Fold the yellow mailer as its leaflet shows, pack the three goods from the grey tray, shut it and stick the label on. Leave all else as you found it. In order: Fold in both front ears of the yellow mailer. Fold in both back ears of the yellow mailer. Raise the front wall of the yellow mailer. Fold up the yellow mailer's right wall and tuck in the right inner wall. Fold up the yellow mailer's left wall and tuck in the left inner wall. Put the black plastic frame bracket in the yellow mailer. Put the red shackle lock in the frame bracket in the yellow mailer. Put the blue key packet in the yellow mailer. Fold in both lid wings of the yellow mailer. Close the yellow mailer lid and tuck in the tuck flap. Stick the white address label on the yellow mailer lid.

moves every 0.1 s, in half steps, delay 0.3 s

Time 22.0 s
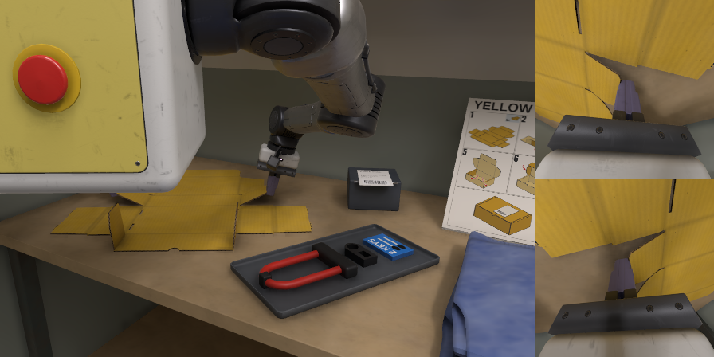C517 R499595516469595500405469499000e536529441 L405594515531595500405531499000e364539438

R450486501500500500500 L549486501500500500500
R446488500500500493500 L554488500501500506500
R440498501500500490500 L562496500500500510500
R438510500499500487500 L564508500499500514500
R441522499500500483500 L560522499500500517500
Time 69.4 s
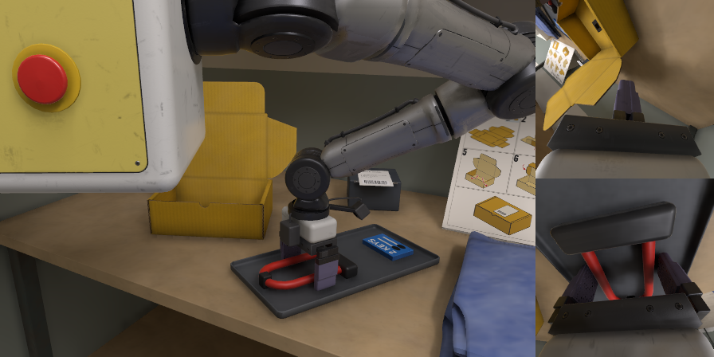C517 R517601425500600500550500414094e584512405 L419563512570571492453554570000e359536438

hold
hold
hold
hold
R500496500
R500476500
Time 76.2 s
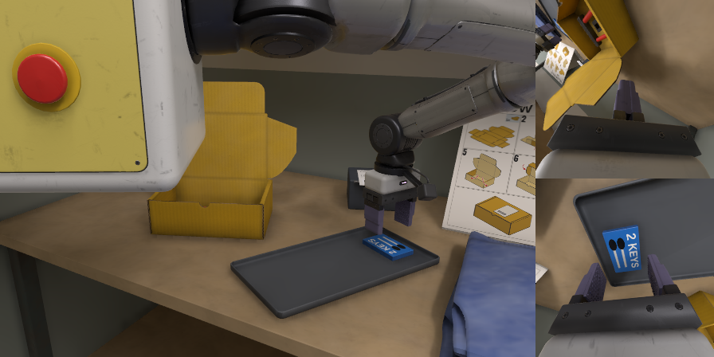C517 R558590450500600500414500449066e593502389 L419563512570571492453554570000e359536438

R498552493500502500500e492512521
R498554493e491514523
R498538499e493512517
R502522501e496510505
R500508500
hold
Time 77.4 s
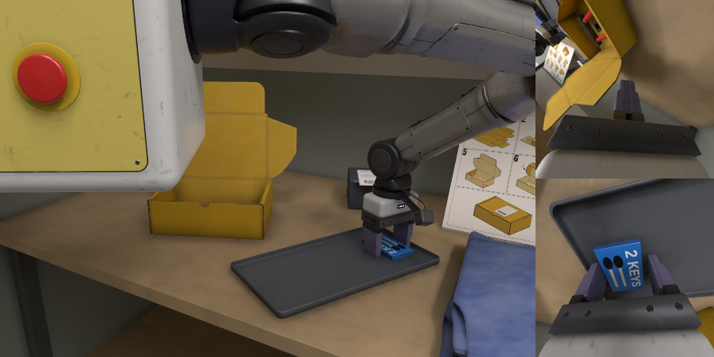C517 R557601449500600500413500450066e591506393 L419563512570571492453554570000e359536438

hold
hold
R500496500
R500476500
R500452500
R496424502500502500500
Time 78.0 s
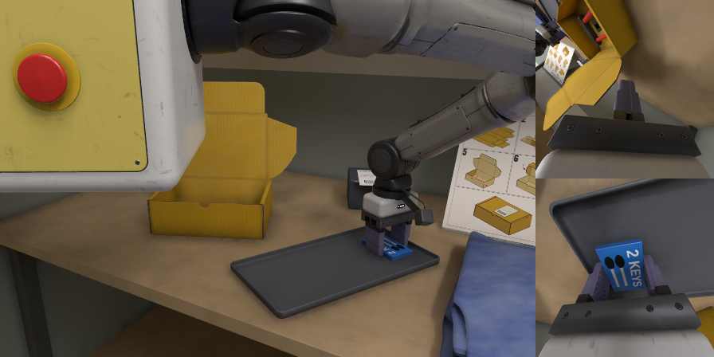C517 R557601449500600500413500450052e591506393 L419563512570571492453554570000e359536438

R489406505500506500500
R469404512500512500500
R446414523498516499500
R424442533497518500500
R408470542499518502500e475508571
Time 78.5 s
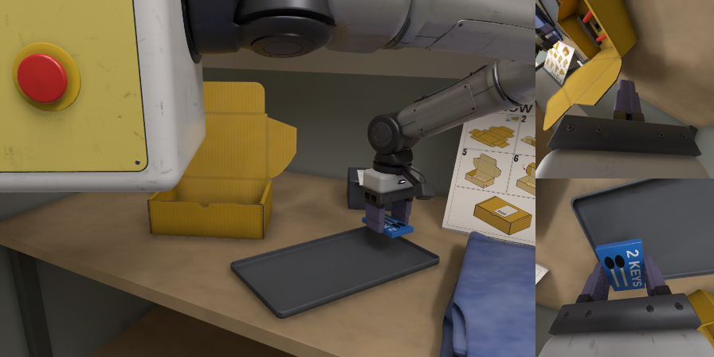C517 R556584449500600501412501453052e594500387 L419563512570571492453554570000e359536438

R399492543500520500500e465514586
R397502543500520500500e457520590
R398506542500518500500e453518587
R399506543502518501500
R399506543502518501500
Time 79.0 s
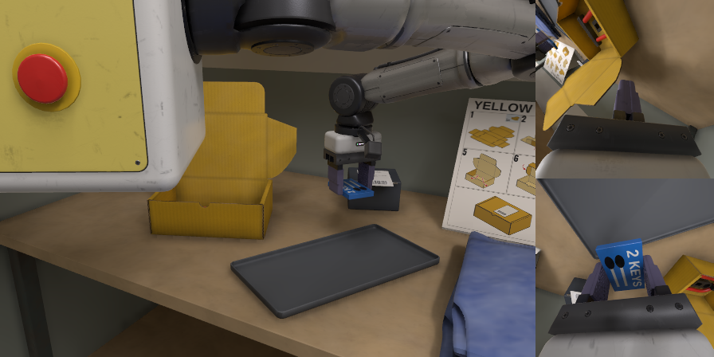C517 R537573457501600500406500467052e589501400 L419563512570571492453554570000e359536438

R399506543500518500500
R399508543500518500500
R399506543502520501500
R399506543502520501500e420516568
R399506543500518500500
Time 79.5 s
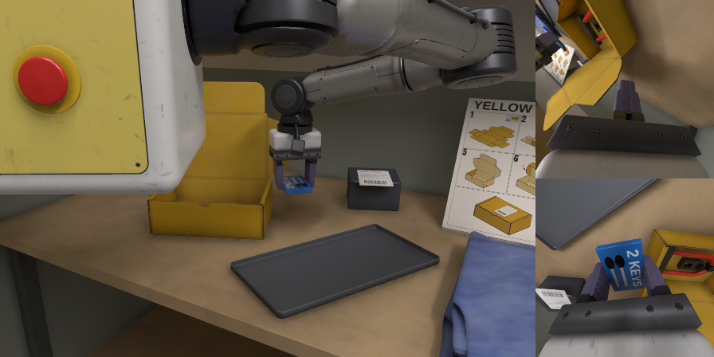C517 R510575468501600500401500483052e574507422 L419563512570571492453554570000e359536438

R399506543500518500500
R402506540500518500500
R415506535502518501500
R433504528502518501500
R465502514
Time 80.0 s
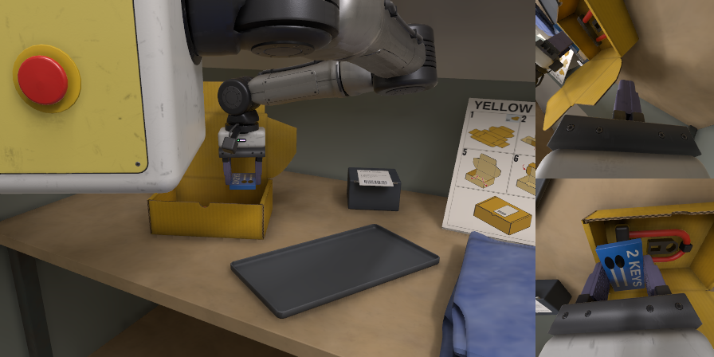C517 R483576479500600500400500500052e552512439 L419563512570571492453554570000e359536438

R489500505500504500500
hold
hold
R499530502e493510500
R499560502e487524498
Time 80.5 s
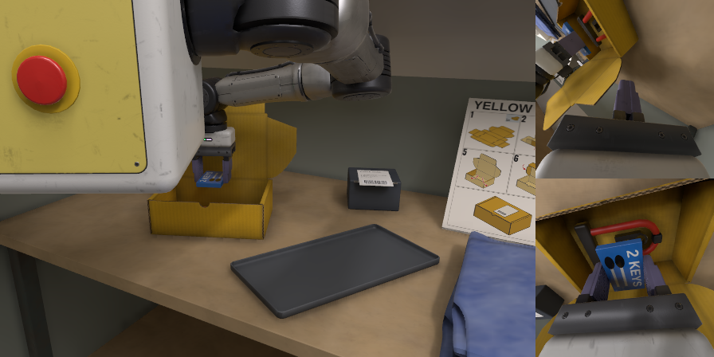C517 R469577484500600500401500512052e539515445 L419563512570571492453554570000e359536438

R498576499e484534495
R498572499
R500556500
R500536500500498500514
R500514500
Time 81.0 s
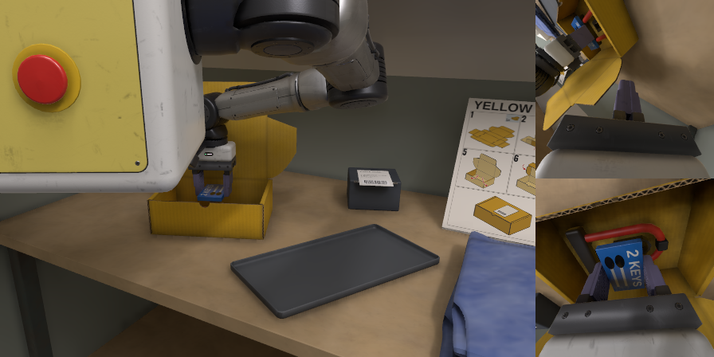C517 R469587485500600499401500512052e537519445 L419563512570571492453554570000e359536438

hold
R502500501
hold
hold
R500496500
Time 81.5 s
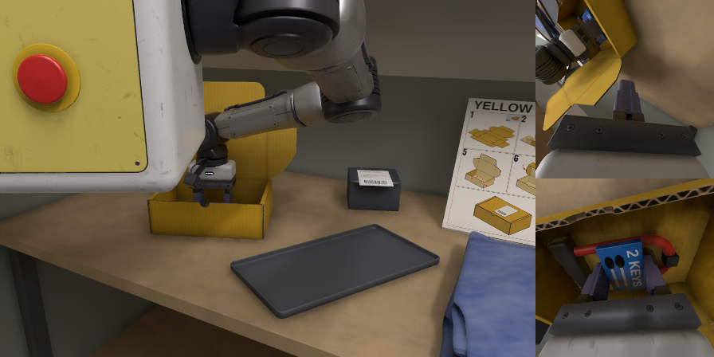C517 R469596484500600499401500511054e535523444 L419563512570571492453554570000e359536438

R501474498
R505450496 L502500501
R512430494 L504500501
R520422493502500501460
R533422492506492509460e561456485 L506500499
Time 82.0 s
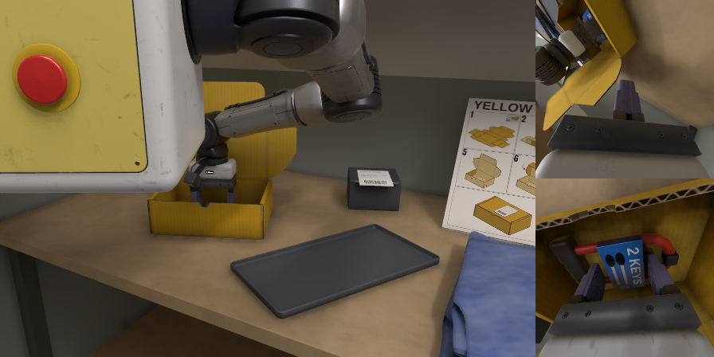C517 R469594484500600499401500511066e535523444 L419563512570571492453554570000e359536438

R546430491510482520460e578460471
R560442489512476524460 L506500499
R568454488513476527460 L506502499
R571462488513476527460
R576470491511476525464 L503500500
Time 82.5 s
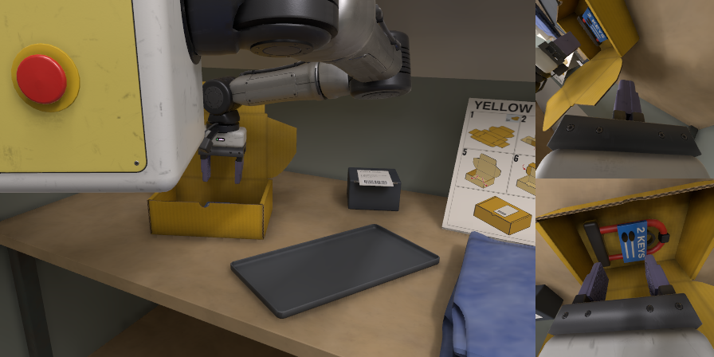C517 R477573483491599505400491503050e554511439 L420563512570571492453554570000e360536439

R577474497512476524500 L504500501
R578476505514478525500 L504500501
R580480516513478527500 L504500501
R578484525513476527500 L504500501
R572490538514476525500 L504500501
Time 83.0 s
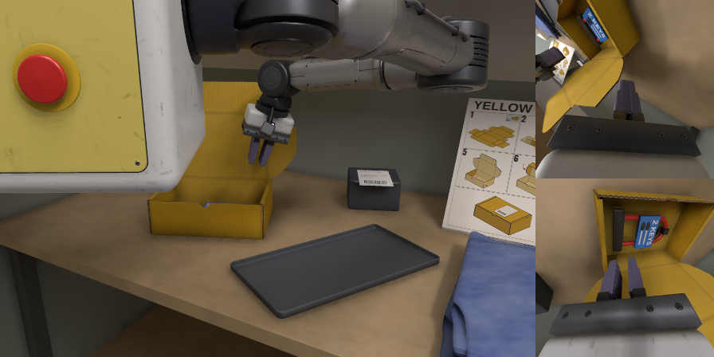C517 R497564481467594511407469479005e575509421 L421563512570571492453554570000e361536439

R567494547514476525500e508506486 L503500500
R563500556514476525500 L503500500
R552502561514476525500 L503500500
R524510552512478521500 L504500501
R497510542510482517500
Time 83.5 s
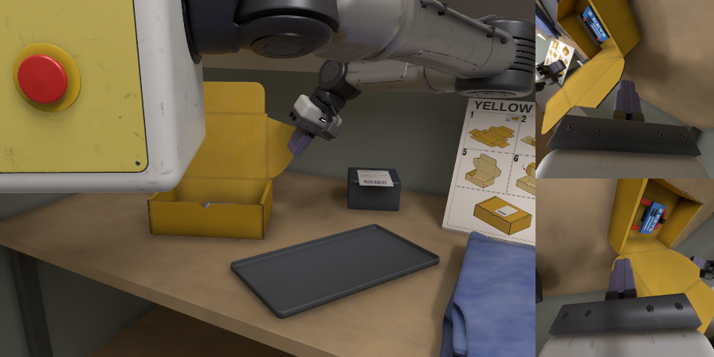C517 R514561488445583512421454459000e580509413 L422563512570571492453554570000e361536439

R488508523506490509500
R494504508
hold
R501500498500500500500
R500500500
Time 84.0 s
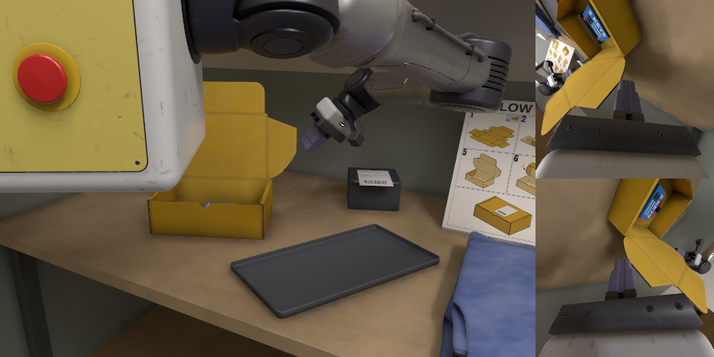C517 R519563500430571508439446443000e574516419 L423563512570571492453554570000e362536439

hold
R499500502 L503500500
R489500505 L513500499
R481500506 L523500499
R482500501 L521500495
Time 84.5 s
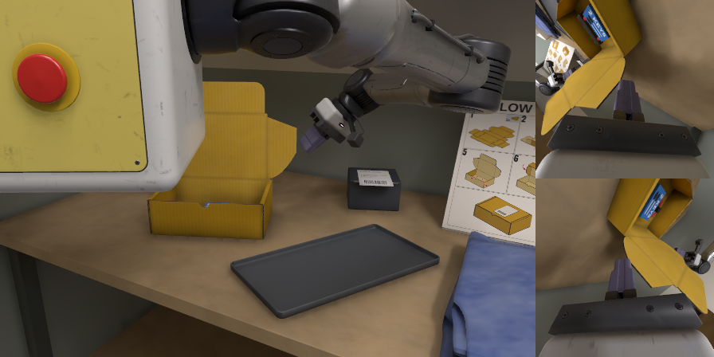C517 R520563500430571508439446442000e574516419 L423563512570571492453554570000e362536439

R489500492 L513500489
R491502481 L504502481
R490502473 L506502472498502499500
R486504468 L506504465
R482504464 L510504460
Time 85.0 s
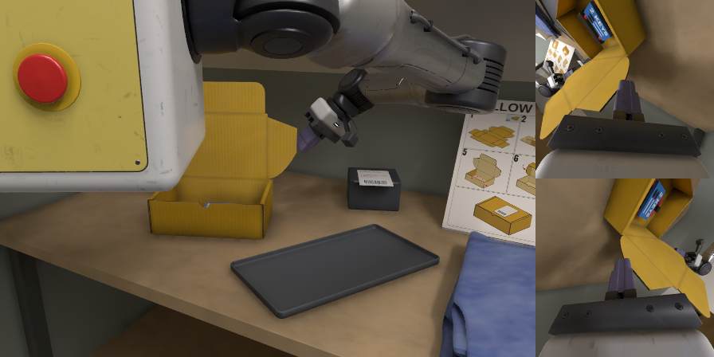C517 R517563501430571508438446442000e573516420 L426563511570571493453554570000e363537439

R474506464 L515506459e477518481
R470506466e512494487 L521506458
R465506470 L526506462
R466504472499502502500 L529504464497498500500
R463502476493506502500 L529504467492492501500
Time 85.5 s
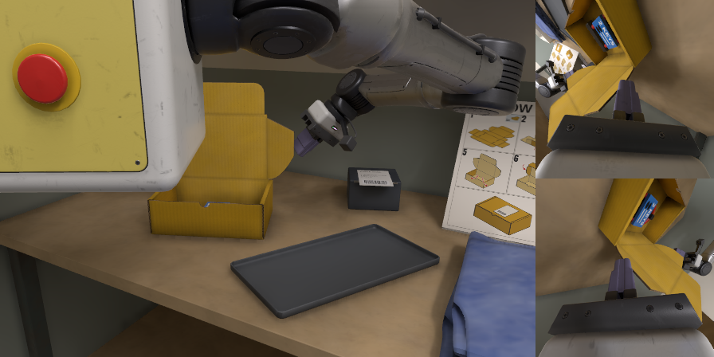C517 R514563493430571508438446442000e577516415 L427563503570571492454554570000e357541435

R462500477486512502500 L530502470487486501500
R461498486480518503500 L533498475482482501500
R460496493478522503500 L536496482478478503500
R461494499478524503500 L538496488476478502500
R465494504478524503500 L536496494476478502500
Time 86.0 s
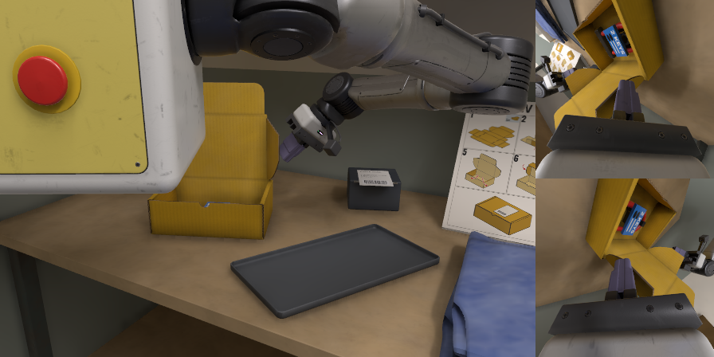C517 R506564486430571508436443448000e579515413 L434564494570571492450557565000e356545431

R478496503482518501500 L522496497482482501500
R494498501486514502500 L506496499486486502500
R522498497486514502500 L478496503486486502500
R547496497483518503500 L456494510483482503500
R564488507480520503500e519480481 L441490524482480501500
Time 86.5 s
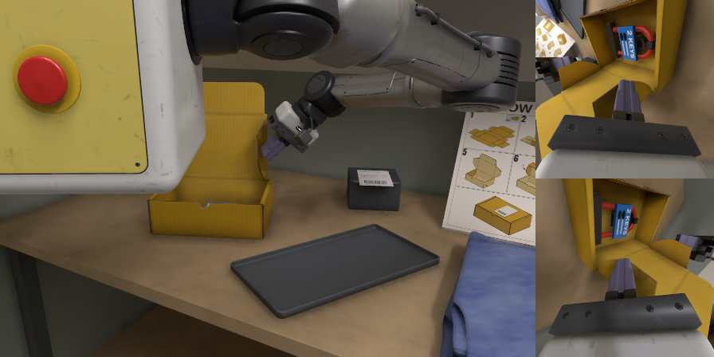C517 R497563485430571508430434473000e576515416 L442563492570571492438566542000e360546432

R568482522479520505500 L439482540479480502500
R560476554480520503500 L456476567479480502500
R543476573482518501500 L477476582482482501500
R520482557489512502500 L494482560489488502500
R508492523
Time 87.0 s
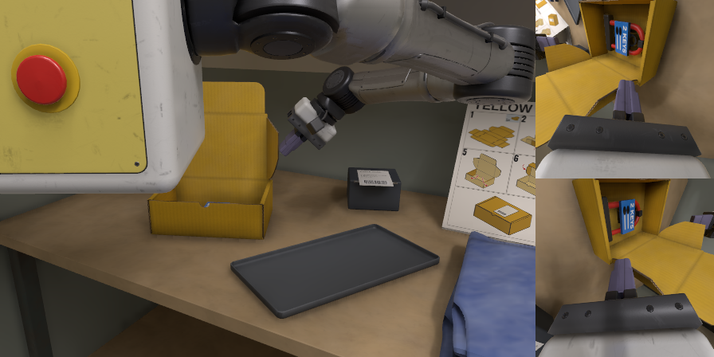C517 R510560488430571508429430498000e579511414 L430560497570571492431570518000e357541434

R501502498
hold
L500500503
hold
hold
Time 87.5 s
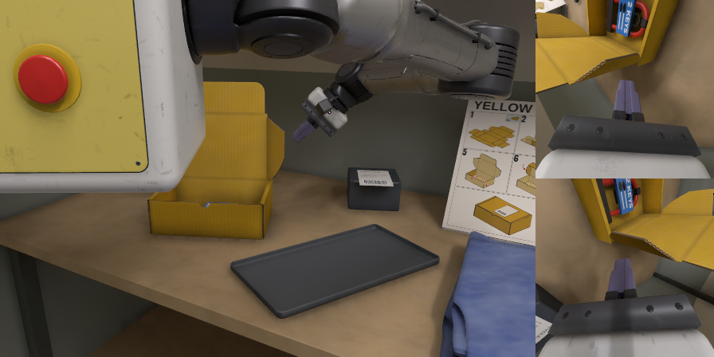C517 R514557497430571508430429508000e576511418 L428557507570571492430571508000e361537438

R500500500
hold
hold
hold
R500500500
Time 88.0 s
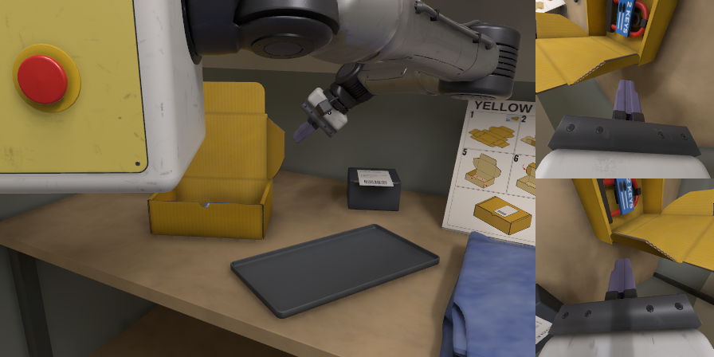C517 R514557497430571509430429508000e576511418 L428557507570571492430571508000e361537438

R486494509 L511494505
R465484524 L534484515
R451480526 L548480513
R451488509 L544488497
R461500492498500499500 L533498482
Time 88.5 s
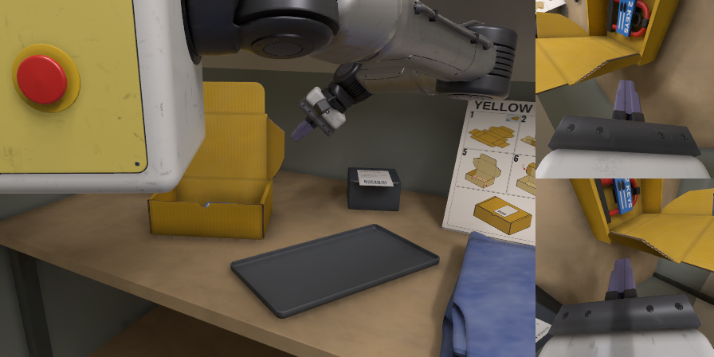C517 R512556499430571509430429508000e575511419 L430557508570571492430571508000e361537439

R471504486e498496503 L525502479
R475500494e496496505 L524500488
R473498500e493496510 L525500496
R478498503 L522500497
R486500502 L516500499
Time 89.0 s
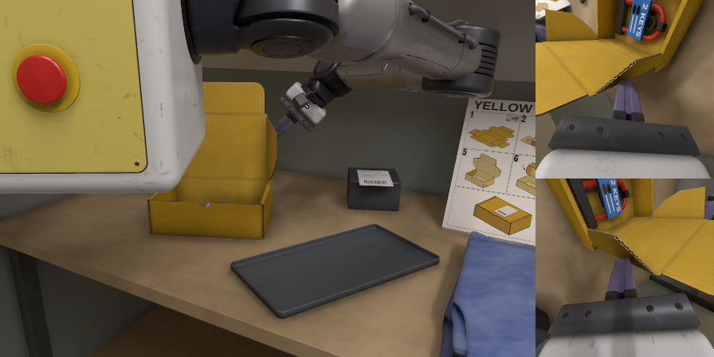C517 R502555499430571508429430509000e572511424 L439554506570571492430571508000e367536440

R490504490 L507504488
R486510468 L503510465
R486520445 L500520443
R485530432 L498532432
R484544431 L499544430e464538461
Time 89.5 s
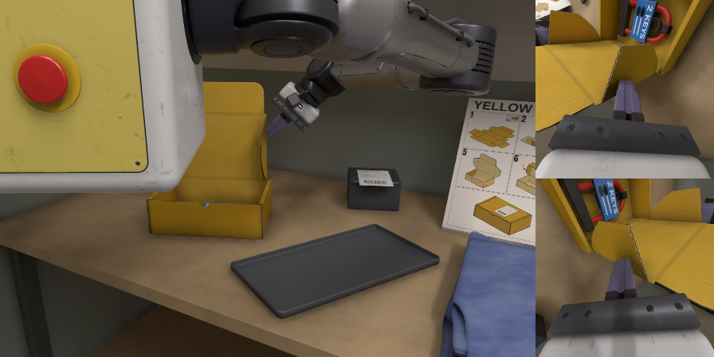C517 R499555499430571509429430508000e571510424 L442554505570571492430570508000e368537440

R483554435 L501554434
R482566443 L502566440
R484574451 L503574448
R486576462e497528490 L505576459
R487574473e492526497 L507574470
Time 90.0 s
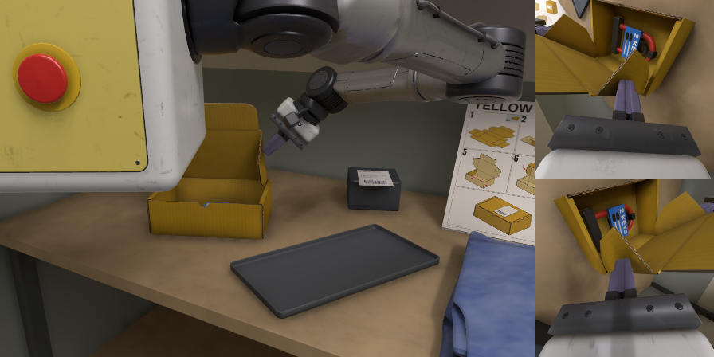C517 R498562483430571509430430508000e578512416 L440562490570571493430571508000e358546431

R489556485e492522501 L507556483
R490530493 L507532490
R491504499 L507506498
R495486504 L506488502
R497468510 L506470509
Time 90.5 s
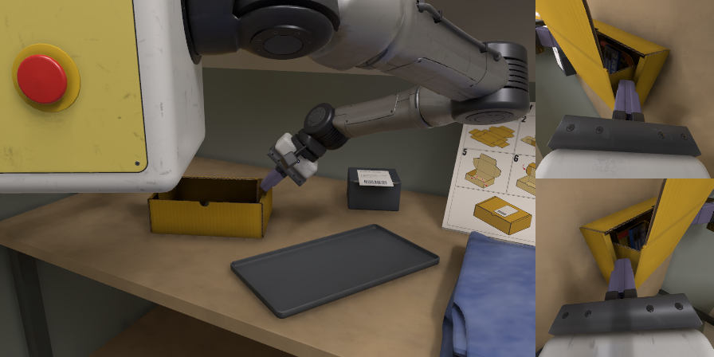C517 R497579475430571509429430508000e578518412 L439579482570571492430571508000e355554422

R499448519 L504450518
R507442525 L498442526
R519448524 L487448528
R534466518 L474456518
R541482508 L467460501
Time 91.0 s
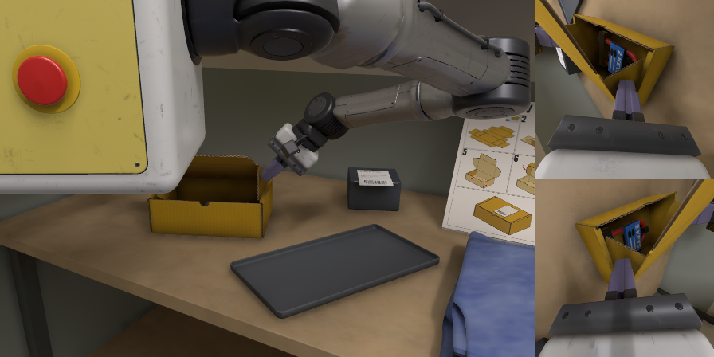C517 R497571478430571508429430509000e579516413 L439571484570571492429570508000e356552424

R540496507 L468460486505504504500
R538502513 L470460480515510511500
R533508522 L477458481523514517540
R529512528e493502510 L485456479525516521540
R521514533e487504518 L495454476526518522540
